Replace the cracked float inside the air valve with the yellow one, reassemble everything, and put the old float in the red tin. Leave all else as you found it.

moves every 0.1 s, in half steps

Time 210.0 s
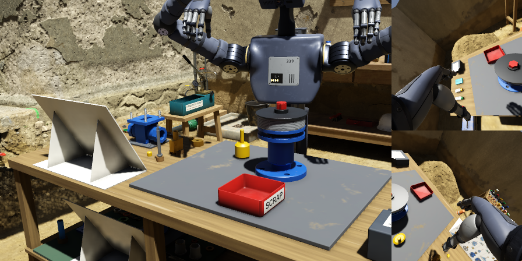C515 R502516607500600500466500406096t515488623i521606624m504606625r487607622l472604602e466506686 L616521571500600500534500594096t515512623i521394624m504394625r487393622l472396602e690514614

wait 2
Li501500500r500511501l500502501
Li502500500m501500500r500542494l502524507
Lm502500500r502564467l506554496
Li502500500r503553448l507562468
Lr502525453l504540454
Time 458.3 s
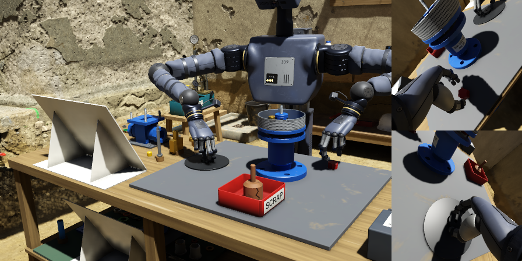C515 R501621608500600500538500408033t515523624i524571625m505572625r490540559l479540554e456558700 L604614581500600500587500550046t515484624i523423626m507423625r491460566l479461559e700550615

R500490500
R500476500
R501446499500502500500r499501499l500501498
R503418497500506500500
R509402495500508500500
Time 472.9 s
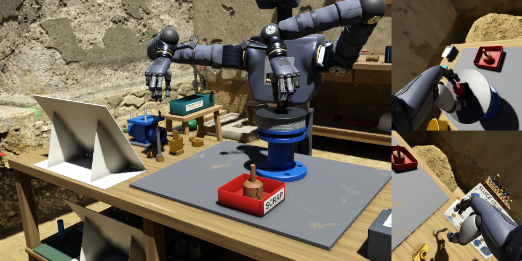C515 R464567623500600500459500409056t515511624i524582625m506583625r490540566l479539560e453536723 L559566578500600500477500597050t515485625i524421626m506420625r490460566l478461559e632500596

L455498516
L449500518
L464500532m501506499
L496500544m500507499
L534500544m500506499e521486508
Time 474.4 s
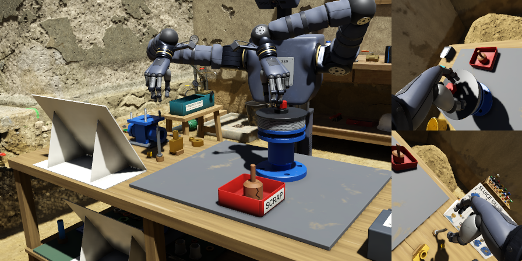C515 R463567623500600500459500409056t515511624i524582625m506583625r490540566l479539560e453536722 L551566581501600500477500597054t515486625i524417625m507417626r490460566l478461559e625500596

L500500543i500504500m500506499e491486511
L535500542m499505499
L559500527m498505499
R506496500 L576502507m498501500
R509496495 L568506482m498496501
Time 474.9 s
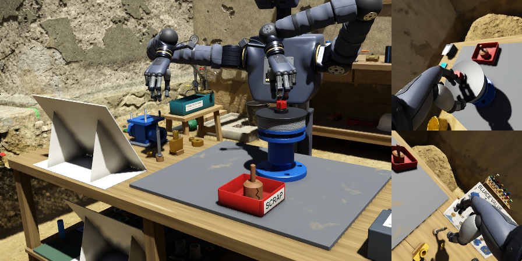C515 R464567624500600499459500409056t515511624i524582625m506583625r490540566l479539560e453536723 L562566589500600499478501598045t515486625i524427625m507424625r490460566l478461559e631497597

L543506461m499497501
L503506452i500491501m500497501
R494504500 L463504453i500490501
L438502470i501492501e449502500
L428500492i502498500e437498505
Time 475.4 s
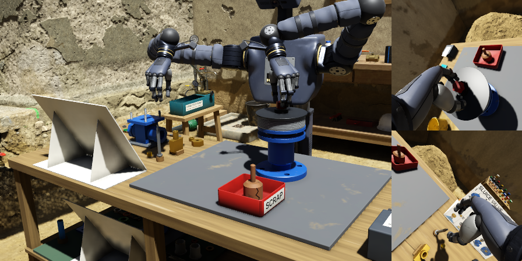C515 R464567623500600500459500409056t515511624i524582625m506583625r490540566l479539560e453536722 L558567579501600500477500597054t515486625i523417626m506417626r490460566l478461559e631500596

L441500515i501502500e444498507
L467498532i501503500m500505499e464494508
L502498541i500504500m500506499
L535500542m499505499
L559502527
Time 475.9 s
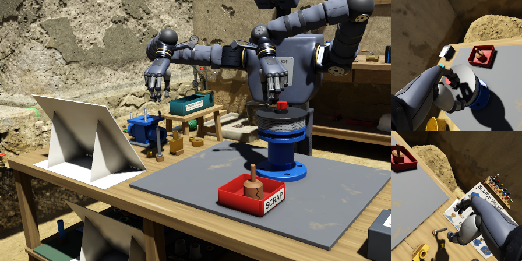C515 R463567624500600500459500409056t515511624i524582625m506583625r490540566l479539560e453536723 L554566588500600499479501598048t515486625i524420626m508426624r490460566l478461559e625498597

L576502507m497500500
R507496496 L568504482m498496501
L542506460m499497500
L503506452i500491501m500497501e512508495
L464504454i501490501e475504496
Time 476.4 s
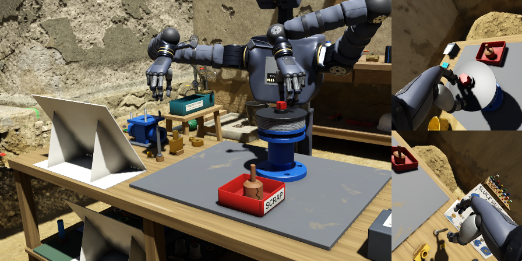C515 R465567623500600500459500409056t515511624i524582625m506583625r490540566l479539560e453536722 L565567582500600500477500597049t515486625i522422626m506421625r490460566l478461559e637499596

L454500461i502491500
L474500467
R498502504 L497498479i501501500
L509498489i500503500
Li500504500
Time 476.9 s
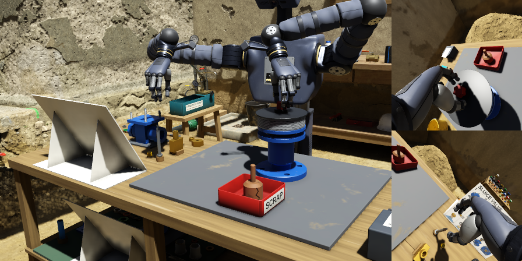C515 R464567624500600500459500409056t515511624i524582625m506583625r490540566l479539560e453536723 L560567576500600500477500597051t515486625i524419626m506420626r490460566l478461559e633501595

L501500499
hold
hold
L496500514
L492500524
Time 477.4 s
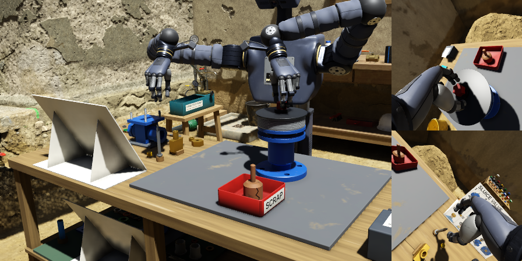C515 R464567624500600500459500409056t515511624i524582625m506583625r490540566l479539560e453536723 L559567578500600500477500597050t515486625i524421625m506420626r490460566l478461559e633501595

L469500520
L448500514
L453500526m501504499
L477500540m501507498
L516500545m500508498e507486510
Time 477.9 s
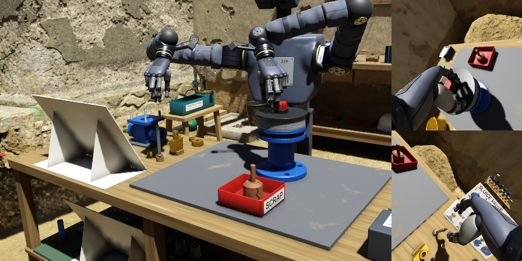C515 R463568623500600500459500409056t515511624i524582625m506583625r490540566l479539560e453536723 L551567584500600500478500597052t515486625i524421625m508418625r490460566l478461559e623500596

R504496502 L549498540e534484508
L570502521m498505499e554492500
L572504497m498499501
R504500496 L553504472m499497501
L529504458i500492501m499496501
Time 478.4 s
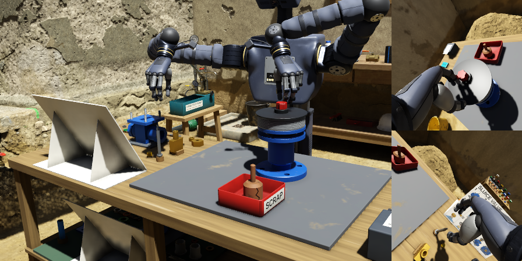C515 R464567624500600500459500409056t515511624i524582625m506583625r490540566l479539560e453536723 L565566586500600499478501598045t515486625i523429624m506424625r490460566l478461559e635498597

L515496465i500489501m500497501
L510486478i501489501
L501476486i500497500
L489474488i500502500
L472484477
